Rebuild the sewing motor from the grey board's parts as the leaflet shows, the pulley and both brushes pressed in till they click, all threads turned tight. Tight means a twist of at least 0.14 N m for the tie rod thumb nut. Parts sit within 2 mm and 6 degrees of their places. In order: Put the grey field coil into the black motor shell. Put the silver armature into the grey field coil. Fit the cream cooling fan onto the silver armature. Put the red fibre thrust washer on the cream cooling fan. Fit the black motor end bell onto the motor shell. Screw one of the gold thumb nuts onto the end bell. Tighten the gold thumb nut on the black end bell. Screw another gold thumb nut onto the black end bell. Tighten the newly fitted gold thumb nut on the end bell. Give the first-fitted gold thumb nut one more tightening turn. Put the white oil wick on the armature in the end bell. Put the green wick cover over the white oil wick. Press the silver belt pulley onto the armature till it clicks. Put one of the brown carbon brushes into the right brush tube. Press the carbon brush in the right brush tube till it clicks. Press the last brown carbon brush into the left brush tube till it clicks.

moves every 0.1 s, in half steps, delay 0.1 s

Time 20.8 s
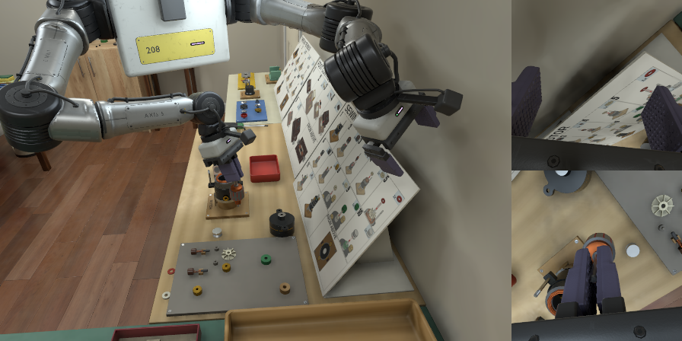C532 R479611428531594485455500411006e394555397 L561571382560579513436557449094e546536457

R464458585
R466480582
R474496564
R486500540
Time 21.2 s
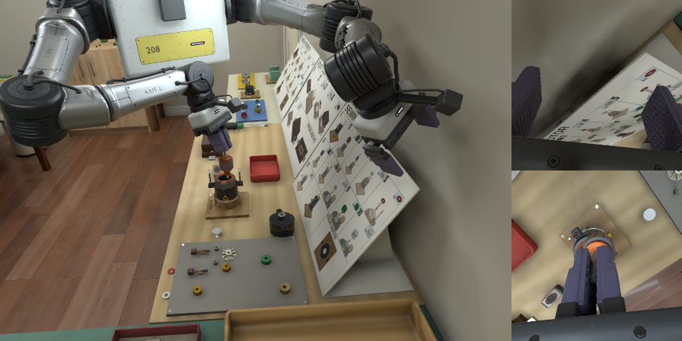C532 R472602445531594485455500411006e397554397 L561572382560579513436557449094e546536457

R493502517500502500500
R497500505
R499500502500500500500
hold
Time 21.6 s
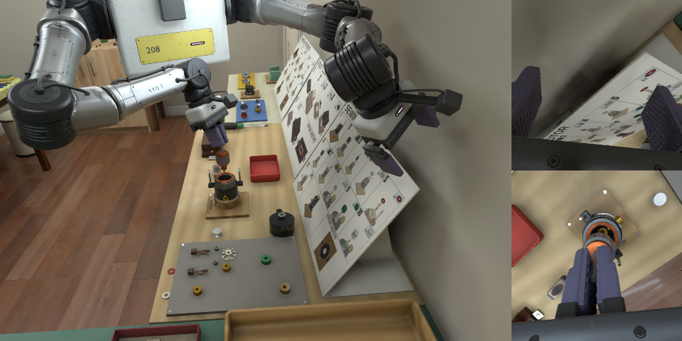C532 R470602450531594484454500411006e400555398 L561572382560579513436557449094e546536457

R500500500
R500508500
R500520500
R500536500
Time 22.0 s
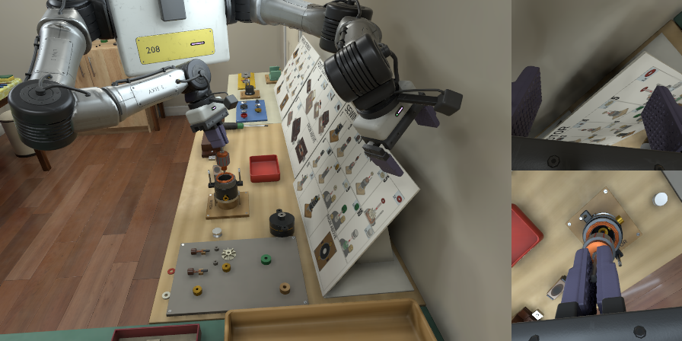C532 R470603450531594485454500411006e399556399 L561571382560579513436557449094e546536457

R500548500
R500550500
R498542499
R498536499e492524509
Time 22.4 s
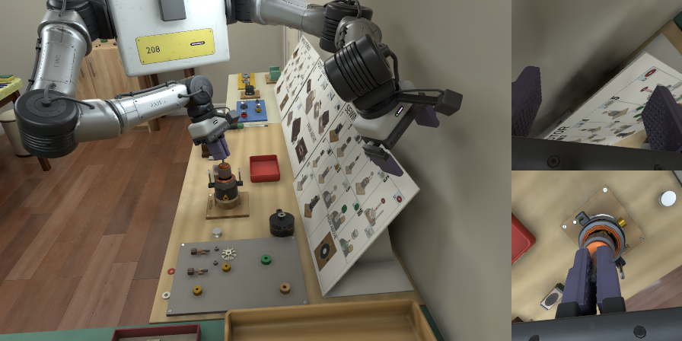C532 R470613450531594485454500411006e398561400 L561572382560579513436557449094e546536457

R500534500e494524510
R500530500e497520510
R500522500
R500512500
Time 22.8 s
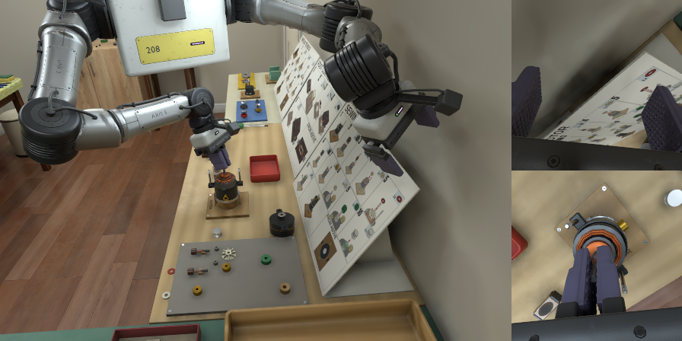C532 R470620450530594484454500411006e397566402 L561572382560579513436557449094e546536457

hold
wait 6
R502500501500500500516
hold
hold
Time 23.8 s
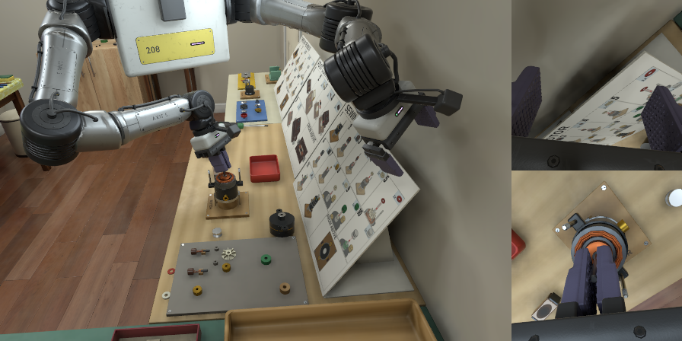C532 R470621450530594484454500411006e397566402 L561572382560579513436557449094e546536457

hold
hold
hold
hold
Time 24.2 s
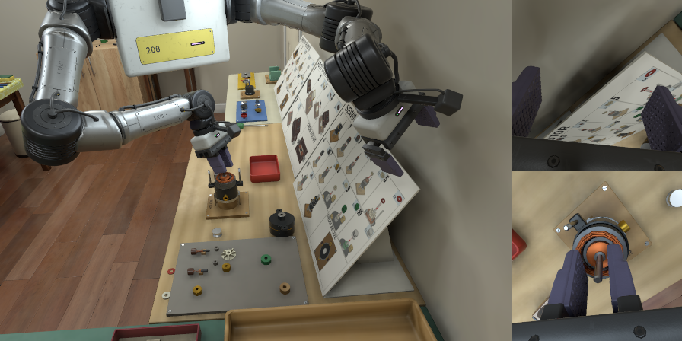C532 R470621450530594484454500411022e397566402 L561572382560579513436557449094e546536457

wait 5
R498500499
hold
hold
hold
R500488500
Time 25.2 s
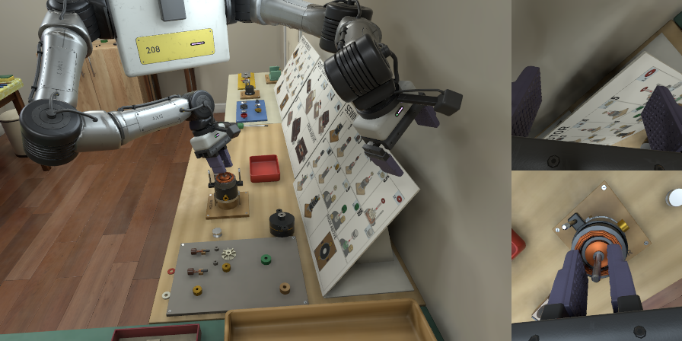C532 R470621450530594484454500411022e397567402 L561572382560579513436557449094e546536457

R500474500
R501458498
R500450496502500501520
R502444480500506500500
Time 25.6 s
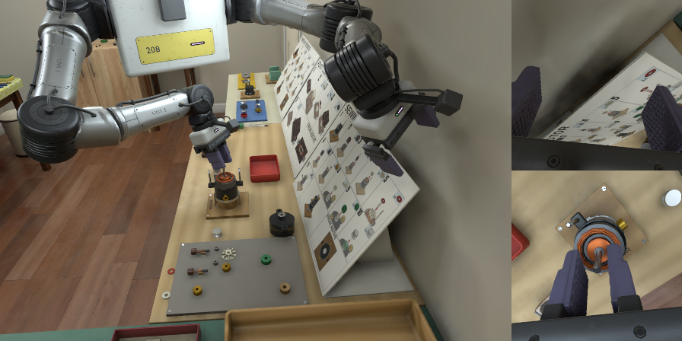C532 R470616450531594484454500411022e397564401 L561572382560579513436557449094e546536457

R506450459500512500500
R509476429500520500500
R512506405500528500500
R513532396498530499500
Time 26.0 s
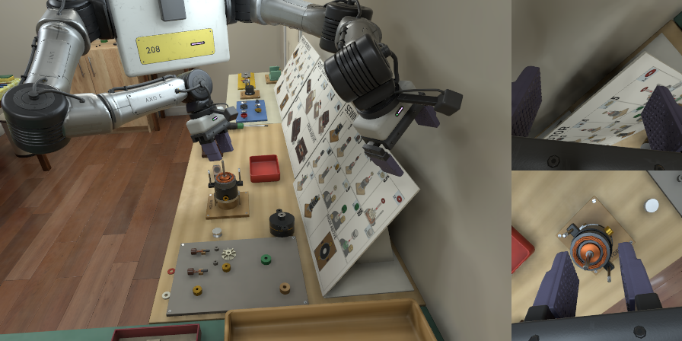C532 R471607442529594482447500415042e395557398 L561571382560579513436557449094e546536457

R512548400498528499500
R510560408498526499500
R510566413498526499500
R508574419500524500500
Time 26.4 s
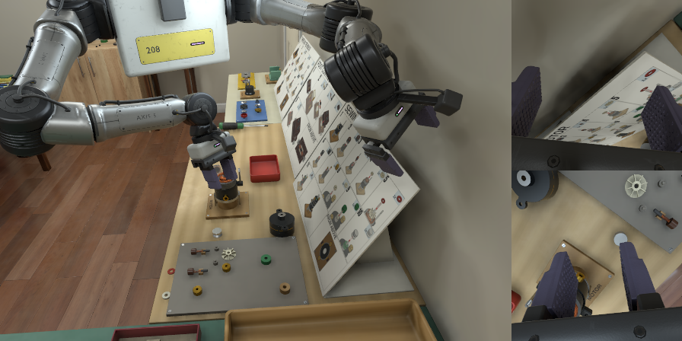C532 R473616421525594476431500428042e389559398 L561572382560579513436557449094e546536457

R509578422498522499500
R508576431498520499500
R507568441498518499500
R506550459498514499500
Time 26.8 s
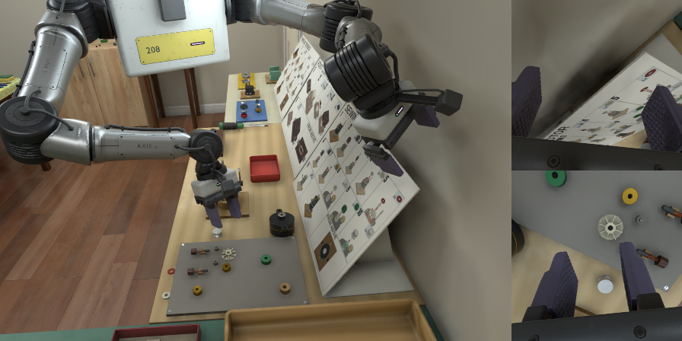C532 R475631405521594472420500440042e389565401 L561572382560579513436557449094e546536457

R504530474498508499500
R503514488
hold
hold
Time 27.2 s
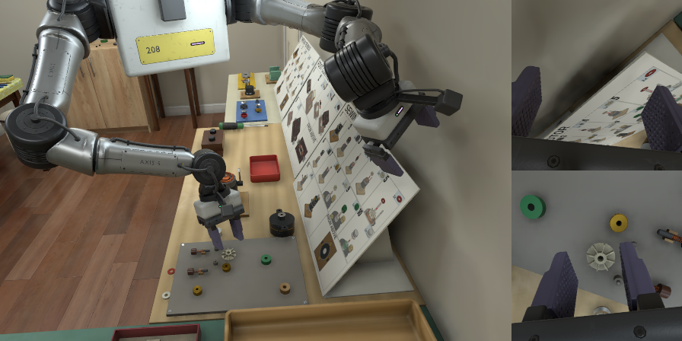C532 R476638398519593470416500446042e390568402 L561572382560579513436557449094e546536457

hold
hold
R500512500
R499524502
R499538502
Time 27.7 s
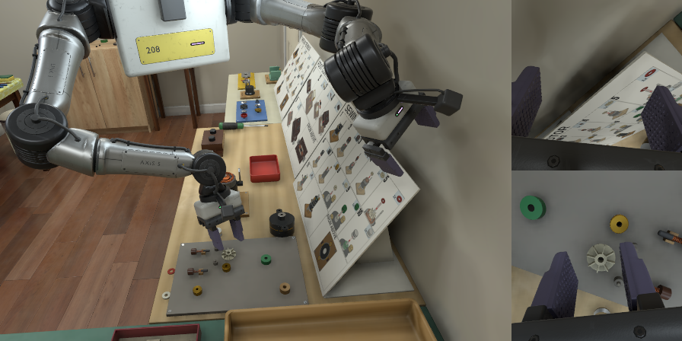C532 R476639398519593470416500446042e391569402 L561571382560579513436557449094e546536457

R499542502
R500534500
R500520500
R500508500
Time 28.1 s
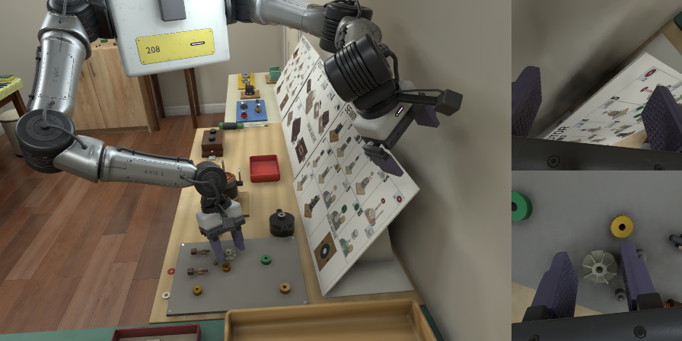C532 R476647399519593470416500446042e392573405 L561572382560579513436557450094e546536457

R500502500
hold
R500500500500500500460
R500500500500500500460
R500500500500500500460
hold
